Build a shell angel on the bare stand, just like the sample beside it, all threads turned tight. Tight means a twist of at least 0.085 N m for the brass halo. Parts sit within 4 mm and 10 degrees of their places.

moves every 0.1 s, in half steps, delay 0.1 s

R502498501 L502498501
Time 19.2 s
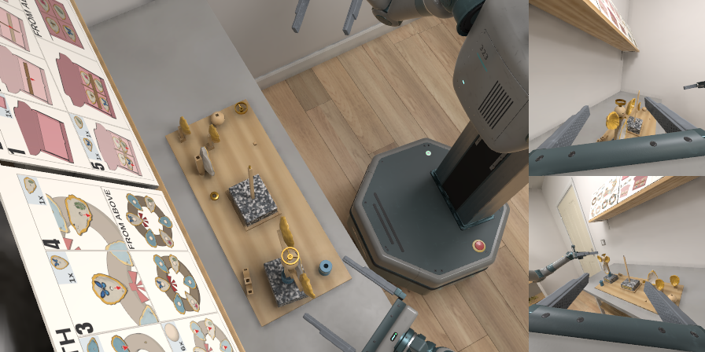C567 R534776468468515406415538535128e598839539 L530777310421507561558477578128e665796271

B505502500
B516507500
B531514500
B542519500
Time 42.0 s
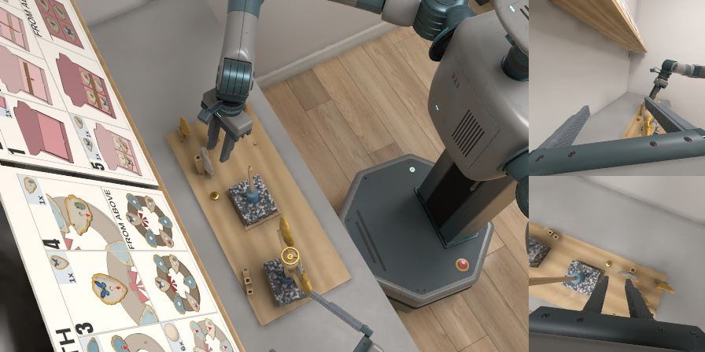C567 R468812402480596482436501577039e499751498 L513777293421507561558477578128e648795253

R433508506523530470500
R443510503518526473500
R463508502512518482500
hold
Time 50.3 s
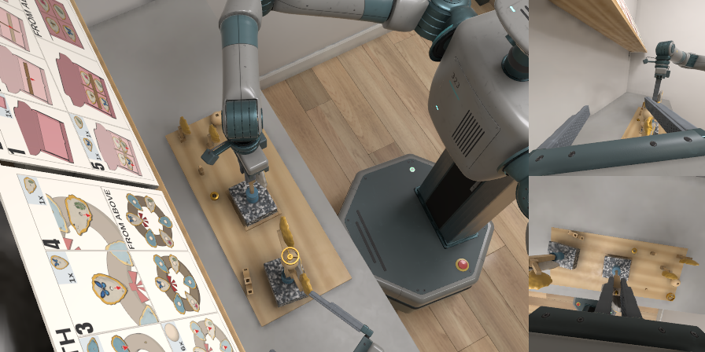C567 R490799381500600500453500588015e495735466 L513778293421507561558477578128e648795253

R501580503
R501562503
R501544503
R501534503
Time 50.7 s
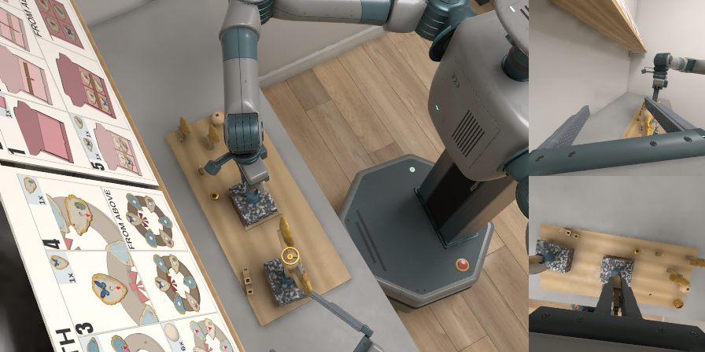C567 R490811381500600500453500588015e494742466 L513777293421507561558477578128e648795253

hold
R501510503
hold
hold
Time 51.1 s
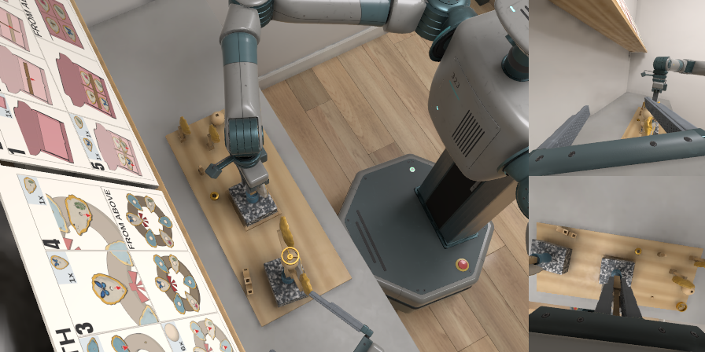C567 R490815381500600500453500588015e494745466 L513778293421507561558477578128e648795253

hold
R501500503500500500517
hold
hold
R503498502
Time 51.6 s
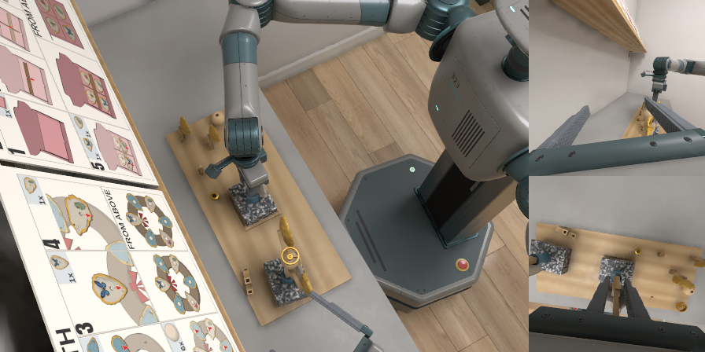C567 R490815381500600500453500588032e494745466 L513778293421507561558477578128e648795253

hold
R503498502
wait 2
R501474503
R501448503e502468497
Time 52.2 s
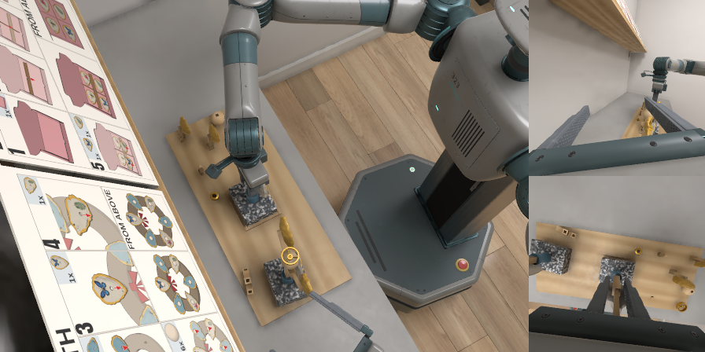C567 R490815381500600500453500588032e494745466 L513778293421507561558477578128e648795253

R501422503e504454498
R502410501e505450496
R497418501e506454492
R491436496
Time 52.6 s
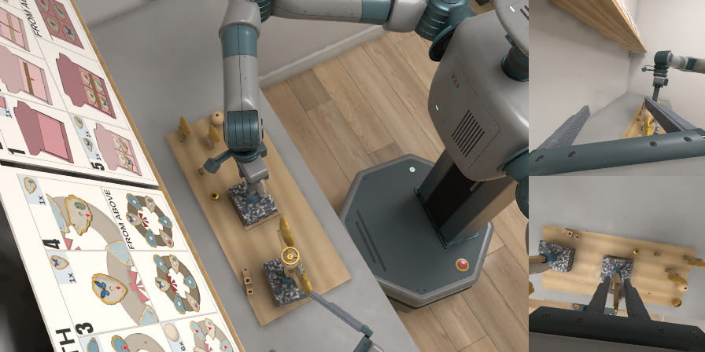C567 R490806381500600500453500588032e494739466 L513777293421507561558477578128e648795253

R472470484
R456504466500500500513
R442538439500504500500
R439562416500508500520
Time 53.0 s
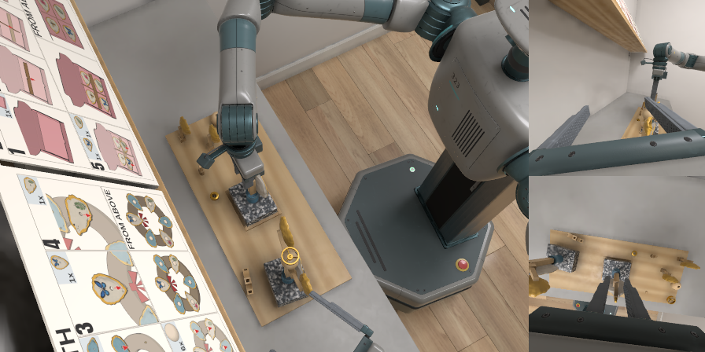C567 R486799378500600500453500588041e495736463 L513777293421507561558477578128e648796253

R448576398500514500500
R465582387499520502515
R485586382499522502500
R505586378499524502512
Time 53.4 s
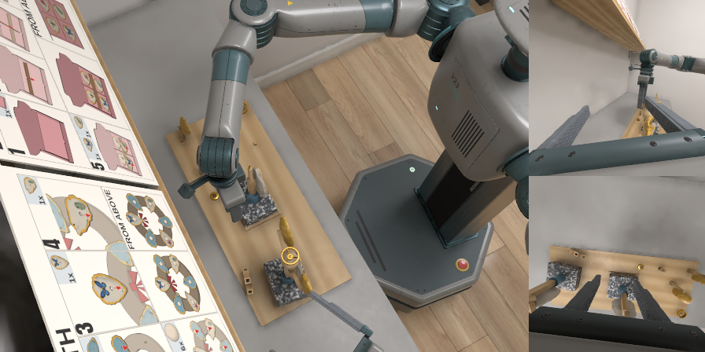C567 R478809364501600501459500591076e495742447 L513778293421507561558477578128e648796253

R522584377499524502500
R535584376498524503500
R546578381498522503500
R552572390498518503500
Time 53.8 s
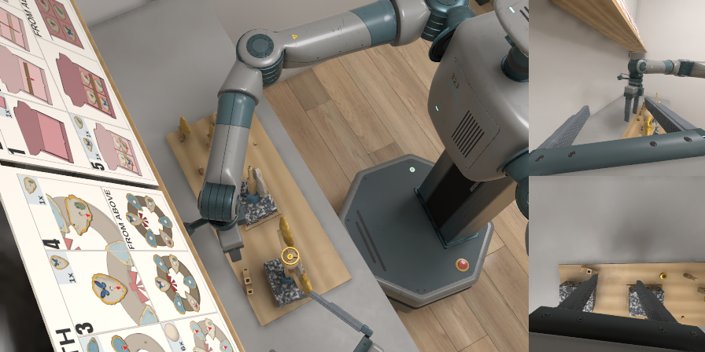C567 R479823345501600501470500596088e500750428 L513778293421507561558477578128e648795253

R550558411499512502500
R543546432499508502500
R529528460
hold
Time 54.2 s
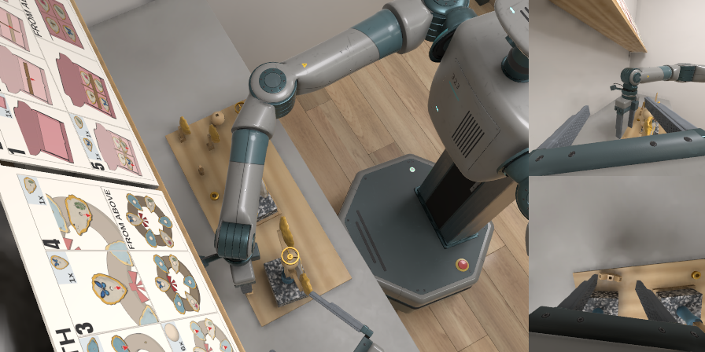C567 R487833330501600501478500598088e506756413 L513778293421507561558477578128e648795253

hold
hold
R502498501
hold
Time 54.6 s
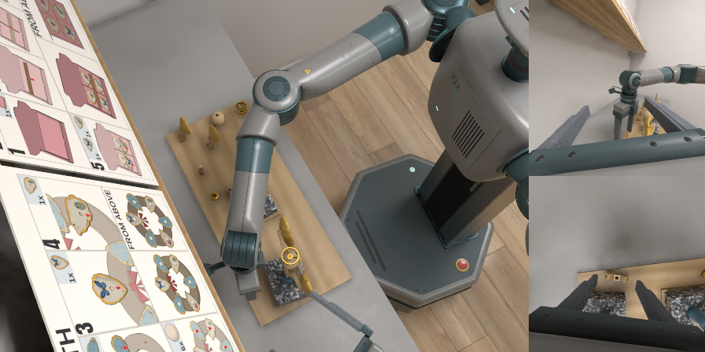C567 R489835327500600500479500598088e508757410 L513777293421507561558477578128e648795253

R502502501
R501516503
R501534503
R501544503
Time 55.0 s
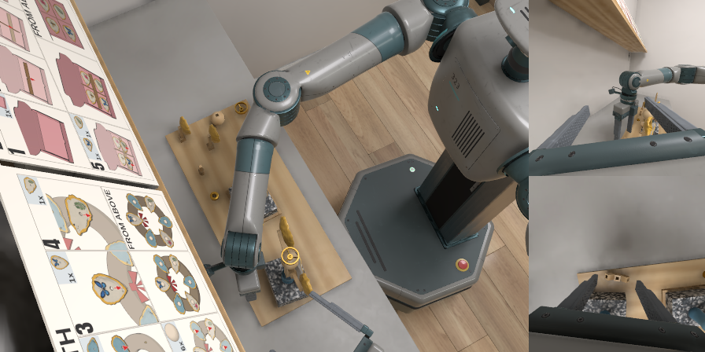C567 R488836327500600500479500598088e508758410 L513777293421507561558477578128e648795253

R502546501
R502540501
R503532502
R503522502
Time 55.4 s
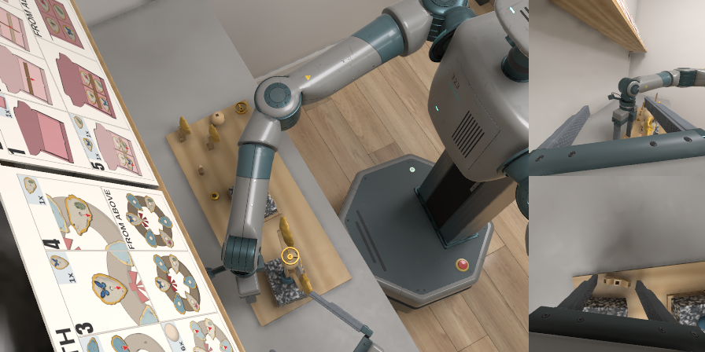C567 R488843327500600500479500598088e509762409 L513778293421507561558477578128e648795253

hold
R501502503499500502500
hold
hold
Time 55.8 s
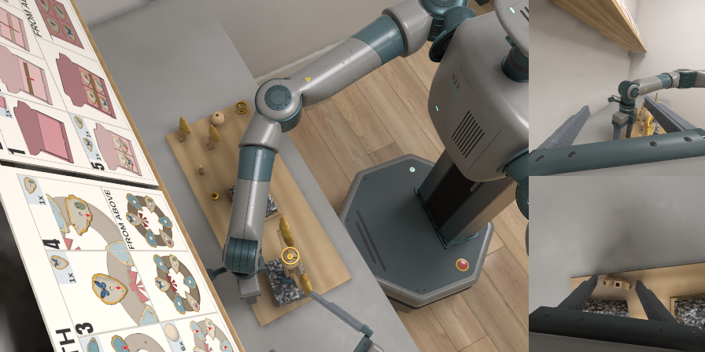C567 R489845327500600500479500598088e509764409 L513778293421507561558477578128e648795253

R501498503500500500460
R502498504500500500460
R502498504498500499460
R502498504498500499490
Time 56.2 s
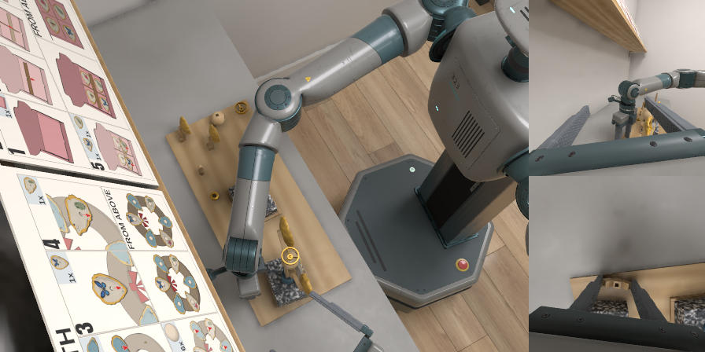C567 R488845327500600500479500598065e509764409 L513778293421507561558477578128e648795253

R501498503500500500490
R502498501500500500490
hold
hold
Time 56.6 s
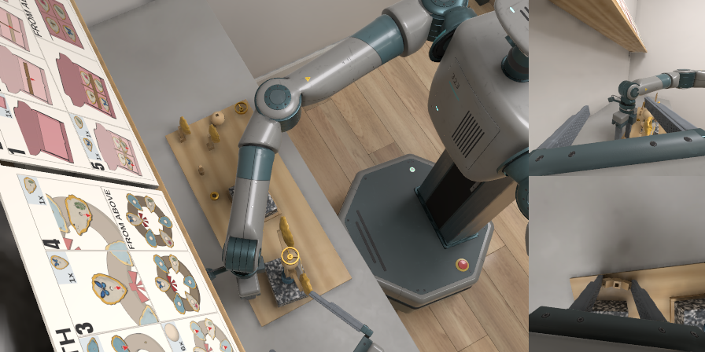C567 R488845327500600500479500598065e509764409 L513778293421507561558477578128e648795253

hold
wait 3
R502474504
R501446506
R502412511
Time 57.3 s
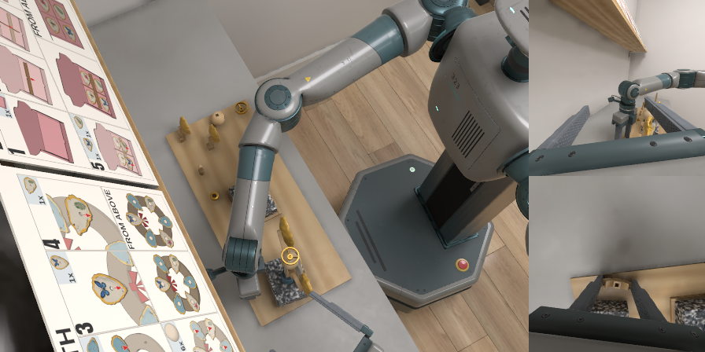C567 R489845327500600500479500598065e509764409 L513778293421507561558477578128e648795253

R502388518
R503372531
R504366541500498500500
R503364553500494500500
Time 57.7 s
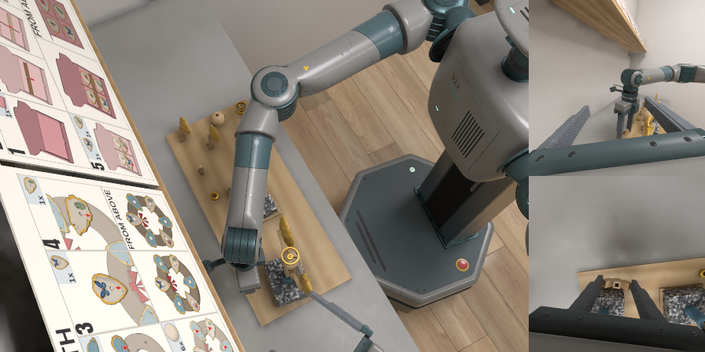C567 R488831329500600499479501598065e506755413 L513778293421507561558477578128e648795253

R503366560500488500500
R504370570501486498500
R505374575501482498500
R506380584501482498500
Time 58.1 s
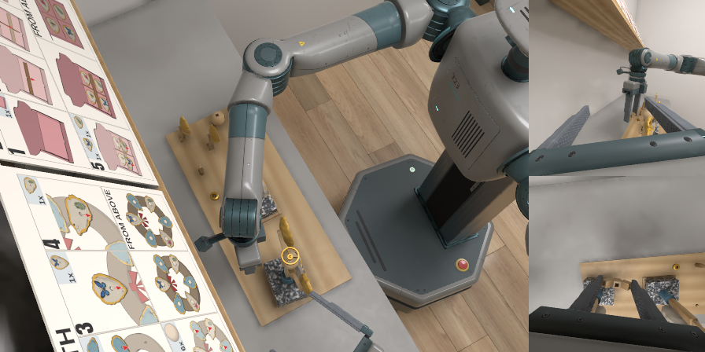C567 R489810337499600499475501597065e502743422 L513778293421507561558477578128e648796253

R506384591501482498500
R507394601503482499500
R507402608503482499500
R509416619503482499500
